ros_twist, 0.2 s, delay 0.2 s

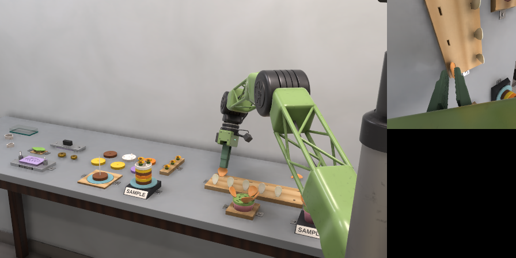R 1050 68 38, -32 21 -92, -78 49 38, 14. Base. Camera -390 433 695, 93 -16 -32, -17 -99 2

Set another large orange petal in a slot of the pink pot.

twist: {linear: {x: -0.004, y: 0.002, z: -0.014}, angular: {x: 0.00, y: 0.00, z: -0.04}}
gripper: {position: 0.000}
cmd_vel: {linear: {x: 0.000, y: 0.000}, angular: {z: 0.00}}
